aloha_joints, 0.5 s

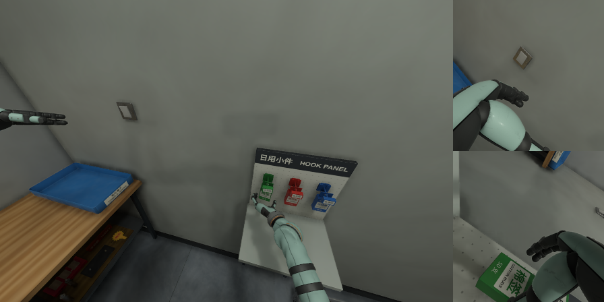R joints 14 -2 -18 84 33 -23 -100, 553 -28 182, 96 -11 -26, 12 99 2, 72, tips 13 -3 104, 17 82 105, 3 81 105. L joints -49 69 89 122 128 -73 115, 279 467 624, 67 -70 -26, -63 -72 30, 81, tips 13 10 103, 18 -89 104, 3 -89 105. Torso joints 400. Base. Camera 82 26 750, 80 21 -57, 26 -97 0
[-0.858, 1.208, 1.547, 2.132, 2.230, -1.268, 2.001, 1.00, 0.013, 0.010, 0.103, 0.018, -0.089, 0.104, 0.003, -0.089, 0.105, 0.243, -0.037, -0.316, 1.470, 0.584, -0.404, -1.737, 0.89, 0.013, -0.003, 0.104, 0.017, 0.082, 0.105, 0.003, 0.081, 0.105, 0.400, 0.000, 0.000, 0.000]

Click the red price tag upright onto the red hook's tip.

[-0.858, 1.208, 1.547, 2.131, 2.231, -1.268, 2.000, 1.00, 0.013, 0.010, 0.103, 0.018, -0.089, 0.104, 0.003, -0.089, 0.105, 0.333, 0.008, -0.341, 1.378, 0.576, -0.358, -1.672, 0.90, 0.013, -0.003, 0.104, 0.017, 0.082, 0.105, 0.003, 0.082, 0.105, 0.400, 0.000, 0.000, 0.001]
